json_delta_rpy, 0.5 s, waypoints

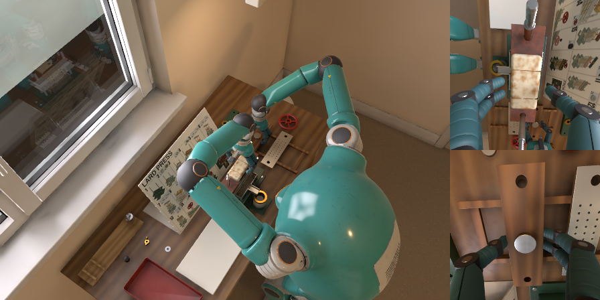R 450 -331 36, 0 0 -100, -100 -1 0, 50, tips 0 -33 145, 12 34 146, -12 34 146. L 382 -70 224, -1 7 -100, 100 2 0, 66, tips 0 42 146, 12 -41 147, -12 -41 147. Base. Camera -7 602 1511, 31 -45 -84, -84 -55 -1

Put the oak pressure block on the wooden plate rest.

{"right": {"position": {"x": 0.0, "y": 0.0, "z": -4.0}, "rotation": {"roll": 0.1, "pitch": 0.0, "yaw": -0.5}, "grip": 0.45, "thumb": {"thumb_x": 0.0, "thumb_y": -4.4, "thumb_z": 0.1}, "index": {"index_x": 0.0, "index_y": 4.0, "index_z": 0.0}, "middle": {"middle_x": 0.0, "middle_y": 4.0, "middle_z": 0.0}}, "left": {"position": {"x": 0.0, "y": 0.0, "z": -18.0}, "rotation": {"roll": -0.2, "pitch": 0.1, "yaw": -0.1}, "grip": 0.44, "thumb": {"thumb_x": 0.0, "thumb_y": -5.0, "thumb_z": 0.0}, "index": {"index_x": 0.0, "index_y": 5.0, "index_z": 0.0}, "middle": {"middle_x": 0.0, "middle_y": 5.0, "middle_z": 0.0}}, "base": {"forward": -0.2, "left": -0.4, "turn_left": 0.0}}
